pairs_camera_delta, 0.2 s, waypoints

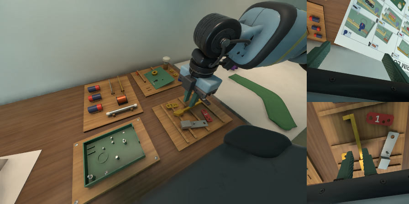R 132 -3 375, 1 67 75, 49 65 -58, 19. L -376 16 14, -19 34 92, -89 34 -30, 110. Base. Head -27 48. Camera 338, 0 -67 -74

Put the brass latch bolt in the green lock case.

R: position x=+0 y=+10 z=+7 rotation rx=-0.5 ry=-0.3 rz=+0.4 | L: position x=+0 y=+0 z=+0 | head pan=+0.1 tilt=-0.1
